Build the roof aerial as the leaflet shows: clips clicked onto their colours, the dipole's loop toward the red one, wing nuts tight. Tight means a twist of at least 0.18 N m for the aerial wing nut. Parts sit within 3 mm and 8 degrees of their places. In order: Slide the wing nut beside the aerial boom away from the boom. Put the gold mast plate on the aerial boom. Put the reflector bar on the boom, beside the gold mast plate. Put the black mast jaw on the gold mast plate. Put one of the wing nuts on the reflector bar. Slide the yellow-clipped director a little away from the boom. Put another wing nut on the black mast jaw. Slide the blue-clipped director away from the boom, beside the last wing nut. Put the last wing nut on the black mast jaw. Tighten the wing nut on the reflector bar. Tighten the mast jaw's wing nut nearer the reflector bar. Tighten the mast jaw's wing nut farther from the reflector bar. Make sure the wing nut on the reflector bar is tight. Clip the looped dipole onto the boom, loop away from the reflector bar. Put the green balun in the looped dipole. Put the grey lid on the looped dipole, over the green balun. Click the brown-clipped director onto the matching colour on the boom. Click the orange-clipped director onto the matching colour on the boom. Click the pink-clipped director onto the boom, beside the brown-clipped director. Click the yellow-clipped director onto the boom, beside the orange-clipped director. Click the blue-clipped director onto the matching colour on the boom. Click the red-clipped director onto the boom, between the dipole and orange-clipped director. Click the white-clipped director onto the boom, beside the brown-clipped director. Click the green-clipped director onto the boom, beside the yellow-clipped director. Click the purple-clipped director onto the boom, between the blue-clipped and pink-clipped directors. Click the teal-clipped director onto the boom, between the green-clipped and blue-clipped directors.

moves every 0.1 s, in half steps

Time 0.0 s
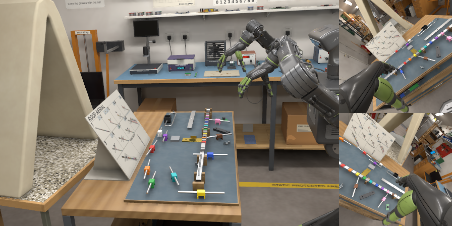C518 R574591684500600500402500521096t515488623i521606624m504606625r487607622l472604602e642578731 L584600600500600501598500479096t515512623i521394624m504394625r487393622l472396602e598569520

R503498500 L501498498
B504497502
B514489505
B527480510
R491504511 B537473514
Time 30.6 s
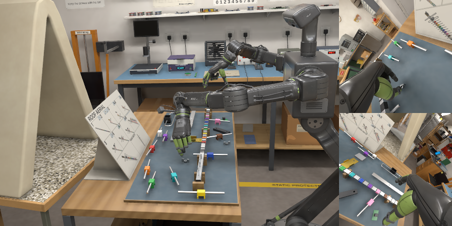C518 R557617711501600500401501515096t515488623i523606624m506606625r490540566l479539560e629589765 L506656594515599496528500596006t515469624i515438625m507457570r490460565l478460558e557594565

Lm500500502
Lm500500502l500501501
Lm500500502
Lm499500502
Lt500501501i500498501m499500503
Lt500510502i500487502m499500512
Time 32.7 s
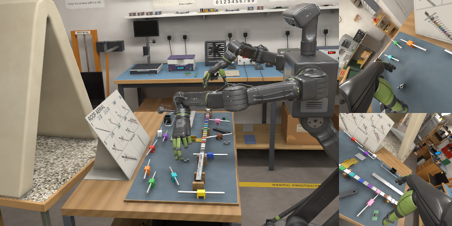C518 R557617711500600500401500515096t515488623i523605624m506606625r490540566l479539560e629589765 L506656594515599496528500596096t515511623i524394624m506394625r490460566l479461560e557594565

R477520511t500512501i500485501m500488500 L512500537502498504500t500481502i500517502m500512500e495492527
R458540524500500503500t500513501i501486500m500488500 L521502567500498506500t500483501i500515501m500512500e493482547
R441556534t500513500i501489500m500488500 L526500592502496507500t500487500i500511500m500512500e493484566
R429568541t500512500i500488500m500488500e490520499 L533502611503494508500t500496500i500510500m500512500e495496581
R422574543t500513500i500487500m500488500e477524490 L536500620504494511500t500495500i500504500m500512500e497506591
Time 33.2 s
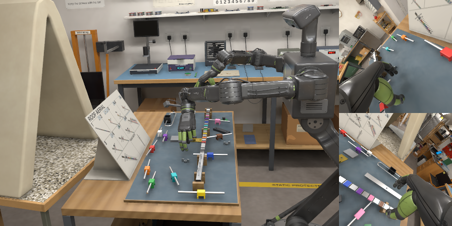C518 R544630718500600500401500515066t515506624i524585625m506588625r490540566l479539560e626593764 L511657615510599498525499597062t515490624i524414626m506412625r490460566l479461560e556591579

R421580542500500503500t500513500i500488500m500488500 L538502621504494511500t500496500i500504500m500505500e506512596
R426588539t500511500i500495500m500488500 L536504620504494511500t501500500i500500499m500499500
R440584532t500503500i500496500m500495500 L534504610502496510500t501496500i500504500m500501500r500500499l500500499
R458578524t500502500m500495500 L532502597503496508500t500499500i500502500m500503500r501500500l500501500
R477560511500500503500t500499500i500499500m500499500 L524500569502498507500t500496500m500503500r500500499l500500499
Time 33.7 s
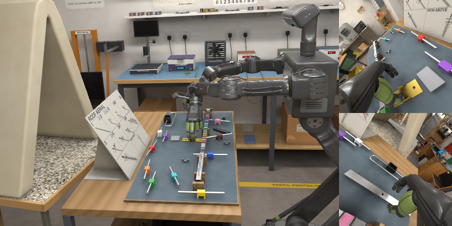C518 R525655729500600499401500514040t515518624i524573625m506574625r490540566l479539560e619602760 L520659648500600501520499598052t515486624i524420626m506419625r490460566l479461559e560595605

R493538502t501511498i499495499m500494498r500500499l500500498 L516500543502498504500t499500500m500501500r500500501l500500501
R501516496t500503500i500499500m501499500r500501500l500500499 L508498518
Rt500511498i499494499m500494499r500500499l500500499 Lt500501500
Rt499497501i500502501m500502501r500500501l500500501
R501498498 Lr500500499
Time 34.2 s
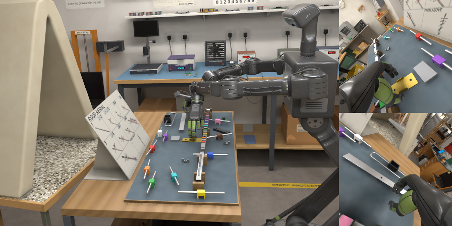C518 R525658729499600500401499514030t515525624i523570625m506570625r490540566l478539559e618604760 L522659652499600501519499598052t515486624i524420626m506419625r490460567l478461560e562596610

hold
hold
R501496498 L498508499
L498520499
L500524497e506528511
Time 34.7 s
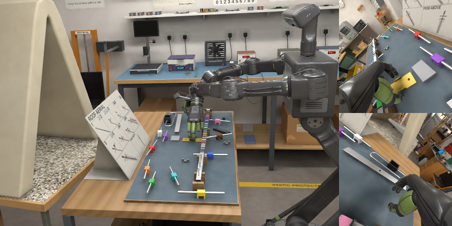C518 R525658729499600499401499514035t515522625i523572626m506572625r490540566l478539560e619604760 L521661652499600501519499598052t515486624i524420626m506419625r490460566l478461560e562598611

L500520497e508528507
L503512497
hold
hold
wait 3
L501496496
